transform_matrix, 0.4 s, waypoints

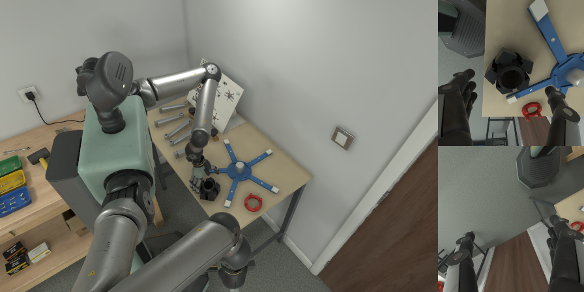R 307 -412 327, 0 0 -100, 10 100 0, 126, tips 0 -75 145, 23 74 147, 0 74 147, -23 74 147. L 331 99 101, 18 -4 -98, 86 49 14, 123, tips 0 71 145, 23 -70 146, 0 -70 146, -23 -70 146. Base. Camera 226 -628 1165, 15 65 -74, 97 -23 -1
right matrix: -0.995 0.098 -0.002 0.307 0.098 0.995 0.004 -0.412 0.003 0.003 -1.000 0.327; gripper: 0.126; thumb: 0.000 -0.075 0.145; index: 0.023 0.074 0.147; middle: 0.000 0.074 0.147; ring: -0.023 0.074 0.147
left matrix: -0.476 0.860 0.183 0.331 0.871 0.490 -0.036 0.099 -0.121 0.142 -0.982 0.101; gripper: 0.123; thumb: 0.000 0.071 0.145; index: 0.023 -0.070 0.146; middle: 0.000 -0.070 0.146; ring: -0.023 -0.070 0.146
base: 0.000 0.000 0.000

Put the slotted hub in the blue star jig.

right matrix: -0.995 0.098 -0.002 0.307 0.098 0.995 0.003 -0.412 0.003 0.002 -1.000 0.327
left matrix: -0.484 0.856 0.180 0.328 0.866 0.498 -0.042 0.098 -0.126 0.136 -0.983 0.055; gripper: 0.124; thumb: 0.000 0.072 0.145; index: 0.023 -0.069 0.147; middle: 0.000 -0.069 0.147; ring: -0.023 -0.069 0.147
